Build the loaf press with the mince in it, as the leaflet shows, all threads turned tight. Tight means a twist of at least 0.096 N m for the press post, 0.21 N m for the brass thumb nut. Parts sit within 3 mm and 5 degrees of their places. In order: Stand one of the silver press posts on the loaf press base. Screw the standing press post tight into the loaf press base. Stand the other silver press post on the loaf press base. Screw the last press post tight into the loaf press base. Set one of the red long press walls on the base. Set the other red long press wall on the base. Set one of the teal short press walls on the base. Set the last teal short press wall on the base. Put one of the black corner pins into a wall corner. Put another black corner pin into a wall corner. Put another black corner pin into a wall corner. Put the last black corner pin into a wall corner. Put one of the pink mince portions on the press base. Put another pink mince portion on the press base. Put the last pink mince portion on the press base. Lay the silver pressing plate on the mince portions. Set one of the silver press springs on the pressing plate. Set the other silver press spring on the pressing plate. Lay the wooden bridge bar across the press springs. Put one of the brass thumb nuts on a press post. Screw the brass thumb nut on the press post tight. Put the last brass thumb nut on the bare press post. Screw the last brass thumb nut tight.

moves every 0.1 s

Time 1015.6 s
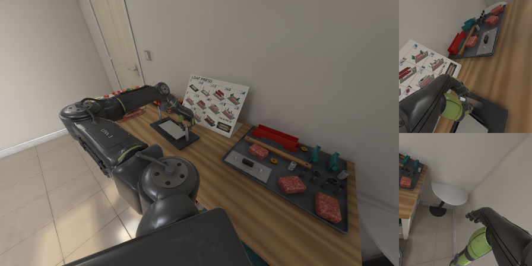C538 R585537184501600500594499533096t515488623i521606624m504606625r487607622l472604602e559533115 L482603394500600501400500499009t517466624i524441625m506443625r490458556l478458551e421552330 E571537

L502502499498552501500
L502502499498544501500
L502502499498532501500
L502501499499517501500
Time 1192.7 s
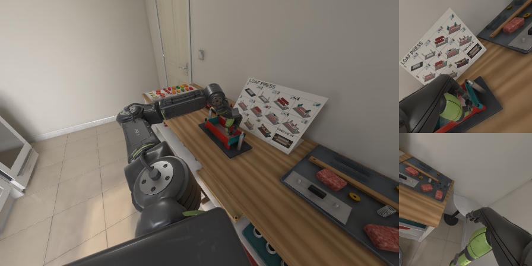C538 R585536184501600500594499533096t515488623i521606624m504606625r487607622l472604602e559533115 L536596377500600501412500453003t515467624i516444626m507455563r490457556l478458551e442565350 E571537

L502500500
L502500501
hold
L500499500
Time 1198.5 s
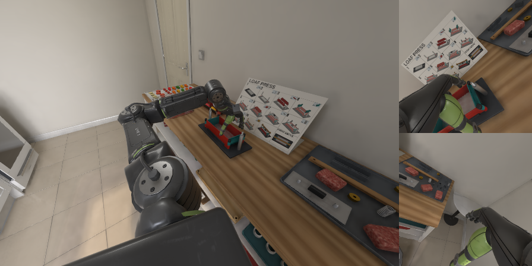C538 R585536184501600500594499533096t515488623i521606624m504606625r487607622l472604602e559533115 L536593377500600501412500453096t515512623i523395625m506394625r490460566l479461559e443565350 E571537

hold
hold
L508494496t500489502i500505500m500506500
L517491491t500483502i500511500m500512500
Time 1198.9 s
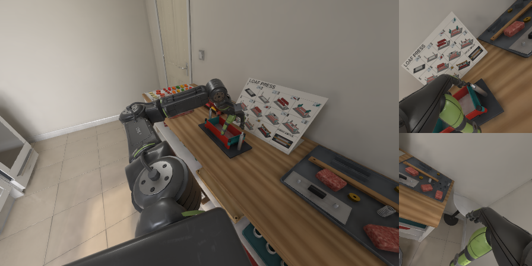C538 R585536184501600500594499533096t515488623i521606624m504606625r487607622l472604602e559533115 L538592376500600501412500453093t515507624i523401626m506397625r490460566l479461559e444564351 E571537

L531493484500501500500m500512500
L541499478500502500500t500495500m500511500
L548503475500502500500t500498500i500501499m500505500
L551505473500502500500t499500500i500499500m500499500
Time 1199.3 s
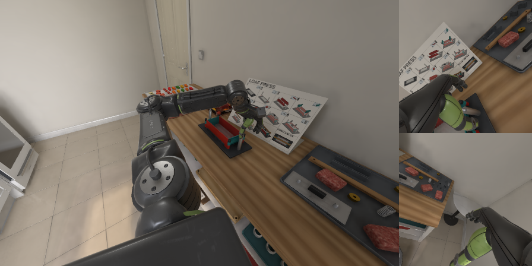C538 R585536184501600500594499533096t515488623i521606624m504606625r487607622l472604602e559533115 L556592367499600501411500455073t515497625i524408625m506409625r490460566l479461559e457560358 E571537

L552506473500502500500t500503500i500496500m500494500
L552506473500502499500t500499500i500502500m500502500
L551507473500502499500t500496500
L550508472500502500500t500498500i500504500
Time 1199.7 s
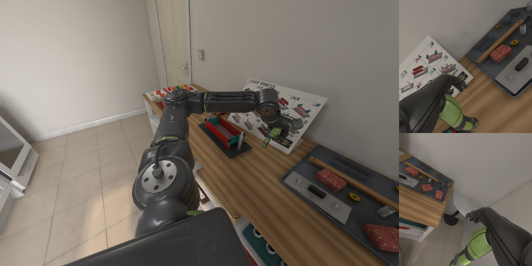C538 R585536184501600500594499533096t515488623i521606624m504606625r487607622l472604602e558533115 L578595356499600501410500457071t515495625i524410625m506410625r490460566l479461559e479556363 E571537

L550509473500502500500t500496500i500503500e553492499
L550509473500502499500t500501500i500501500e552491495
L550508474500502499500e553495491
L549508474500502499500
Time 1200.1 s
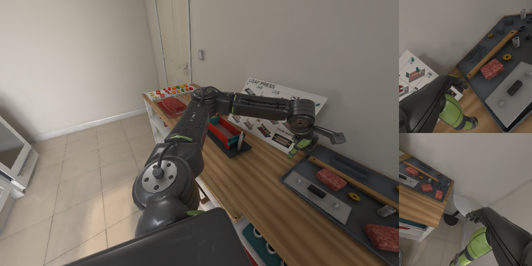C538 R585536184501600500594499533096t515488623i521606624m504606625r487607622l472604602e558533115 L600599345499600501408499460069t515495625i523411625m506411625r490460566l479461559e502553361 E571537

L550509473500502499500
L549510473500502499500
L547510475
L544510477500501499500
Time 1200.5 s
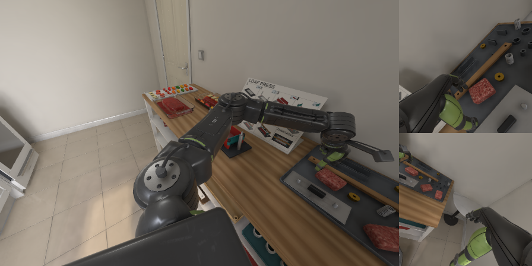C538 R585536184500600500594499533096t515488623i521606624m504606625r487607622l472604602e558533115 L621604333499600500407499462070t515496625i524411625m506411625r490460566l479461559e524554353 E571537

L534511481500502499500e534502478
L524510487e524503483
L511505494
L502501499
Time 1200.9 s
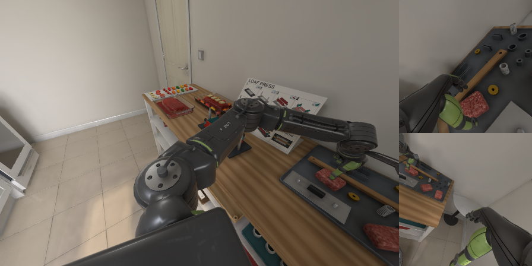C538 R584537184500600500594499533096t515488623i521606624m504606625r487607622l472604602e558533115 L630608328499600500407499464070t515496625i524411625m506411625r490460566l479461559e534556346 E571537

hold
hold
hold
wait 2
L497499501
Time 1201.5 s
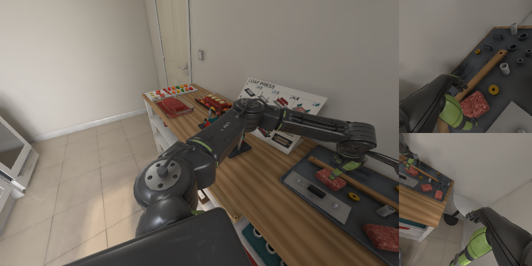C538 R584537184500600500594499533096t515488623i521606624m504606625r487607622l472604602e558533115 L630608329500600500407500464070t515496625i524411625m506411625r490460566l479461559e534556346 E571537

hold
hold
hold
L499508500500497500500
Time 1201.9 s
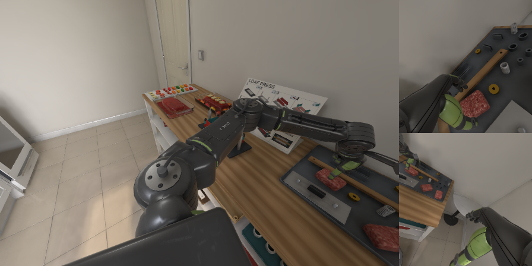C538 R584537184500600500594499533096t515488623i521606624m504606625r487607622l472604602e558533115 L630608329500600500407500464070t515496625i524411625m506411625r490460566l479461559e534556346 E571537

L499517499500494500500t500496500i500505500m500505500
L499521499500495500500
L499518500i500505500m500505500
L499510501t500497500i500505500m500505500
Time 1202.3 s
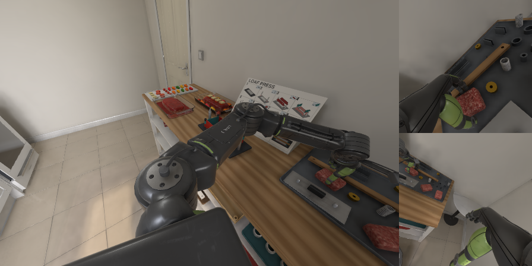C538 R584537184500600500594499533096t515488623i521606624m504606625r487607622l472604602e558533115 L630616329500600500409500458062t515492625i523416625m506415625r490460566l479461559e535560345 E571537

Lt500497500i500505500m501500500
Lt500497500i500505500
Lt500496500i500505500
Lt500496500i500505500m500499500
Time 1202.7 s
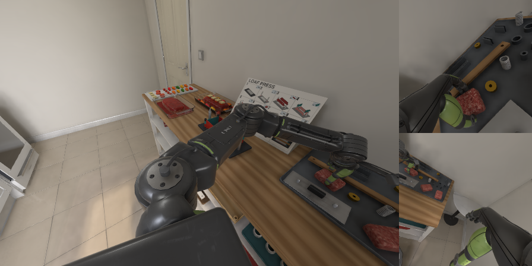C538 R584537184500600500594499533096t515488623i521606624m504606625r487607622l472604602e558533115 L630617329500600500409500458057t515490625i524420625m507416625r490460566l479461559e535560345 E571537

L499499500t500499500i500501500m500501500
Lt500495500i500502500m499503500r500500499l500500499
Lt501493500i500503500m500504500r500500497l501500497
Lt501492499m500504499
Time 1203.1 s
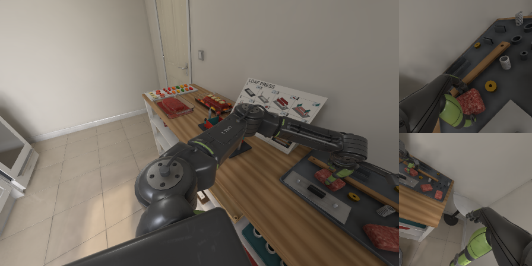C538 R584537184500600500594499533096t515488623i521606624m504606625r487607622l472604602e558533115 L630617329500600500409500458053t515488625i524421626m506418625r490460565l479461558e535560345 E571537

Li499505499m500503499r500500497
Li499506499m500503500r500500497l500500498
Lt500493499i499507499l500500498
Li500506500r500500497l500500498
Re500500500 Ll500499498e499507500
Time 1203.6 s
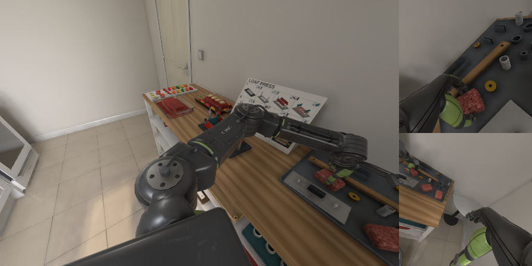C538 R584537184500600500594499533096t515488623i521606624m504606625r487607622l472604602e558533115 L630617329500600500409500458049t515486624i524423625m506421625r490460560l479461555e535560345 E571537

Le499516500
Lt501494500r500499498l500499499e497523500
Le500523498
Lt501492500i499506499m500503500l500499499e500522497
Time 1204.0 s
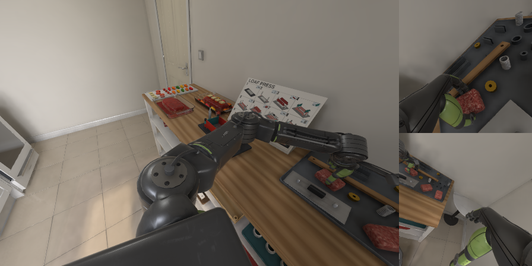C538 R584536184500600500594500533096t515488623i521606624m504606625r487607622l472604602e558533115 L630616329500600500409500458048t515486624i524424626m506421625r490459558l479460553e535568345 E571537

Lr499498499e500521496
L499499499e501522494
Le501522493
Le500519494
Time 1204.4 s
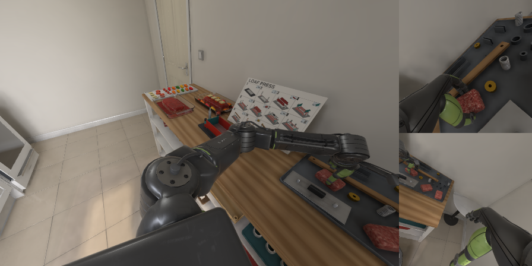C538 R584536184500600500594499533096t515488623i521606624m504606625r487607622l472604602e558533115 L630616329500600500409500458046t515485625i524424625m506422625r490458557l478459552e535578343 E571537

hold
L498499500
hold
hold
hold
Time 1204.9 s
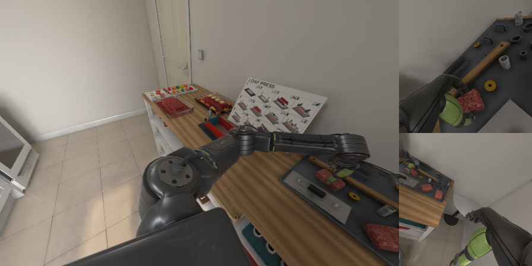C538 R584536184500600500594499533096t515488623i521606624m504606625r487607622l472604602e558533115 L630616329500600500409500458045t515484625i524425625m506422625r490458557l478459552e535580342 E571537

L500491501
L499480501
L496466502
L491457504500501500500
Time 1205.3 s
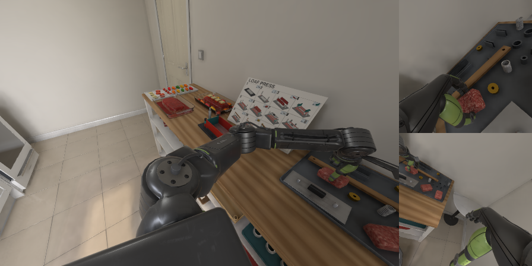C538 R584536184500600500594500533096t515488623i521606624m504606625r487607622l472604602e558533115 L629609329500600500409500458045t515484625i524425625m506422625r490458557l478459552e535577343 E571537

L481456509500504500500
L471461514500507500500
L463469518500508500500
L459475520500509501500
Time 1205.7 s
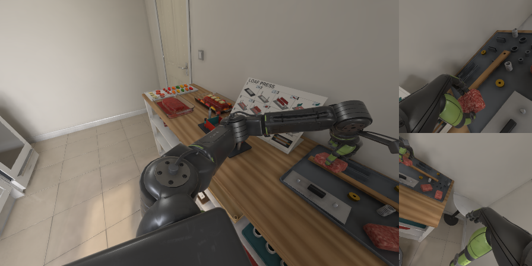C538 R584536184500600500594499533096t515488623i521606624m504606625r487607622l472604602e558533115 L618593334500600501406500466045t515484625i524425625m507422625r490458557l478459552e527571350 E571537

L456481521499510501500
L454484521499511500500
L454487521500511500500e453493519
L454489521500511501500t500493499i500507499m500503499
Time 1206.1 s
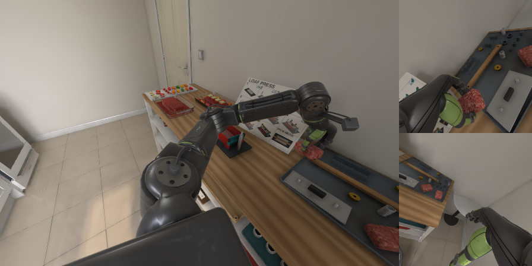C538 R585536184500600500594499533096t515488623i521606624m504606625r487607622l472604602e558533115 L600586343500600501402500481045t515484625i524425625m507423625r490458557l478459552e508569359 E571537

L453491522499511501500
L453492522499511500500
L454493522500511500500
L453494521500511501500
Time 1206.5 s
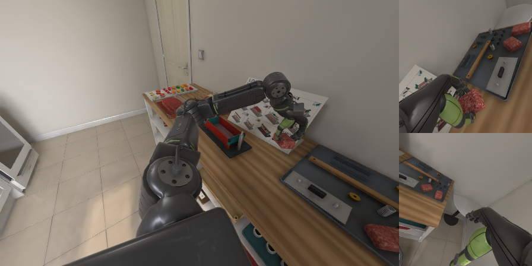C538 R585536184500600500594499533096t515488623i521606624m504606625r487607622l472604602e558533115 L580583352500600500400500498044t515484624i524426625m507423625r490458557l478459552e487566363 E571537

L453495521500511501500
L454495521500510500500
L454496521500510500500
L453497522500511501500
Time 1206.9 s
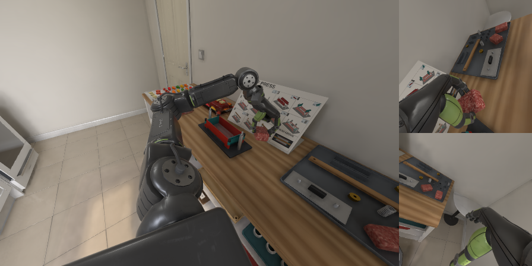C538 R585536184500600500594499533096t515488623i521606624m504606625r487607622l472604602e559533115 L562582360500600501401500512044t515484624i524426625m507423625r490458557l478459552e466559360 E571537

L453498522499511501500t502492499i499505499
L453498522499511501500
L453499521500511501500
L454499520500511501500
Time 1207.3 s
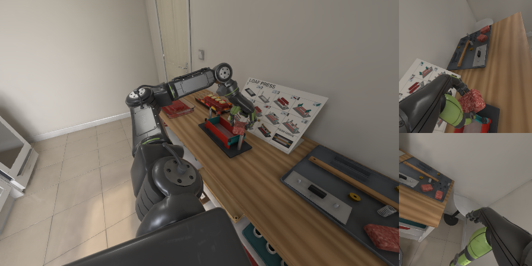C538 R585536184501600500594499533096t515488623i521606624m504606625r487607622l472604602e559533115 L540582371500600500405500530044t516483624i524426625m507424625r490458557l478459552e450551354 E571537

L454499521500511501500
L454500521500512501500
L454501521500512501500
L454501521500511501500
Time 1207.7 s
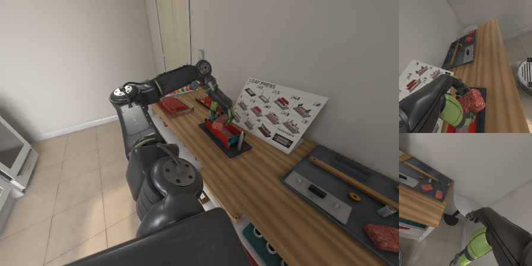C538 R585536184501600500594499533096t515488623i521606624m504606625r487607622l472604602e559533115 L520582380500600500411500546044t516483624i524426625m507424625r490458557l478459552e443548349 E571537

L454502521500511501500
L454502520500511501500
L454503520500511501500t500493499
L454504520500511501500
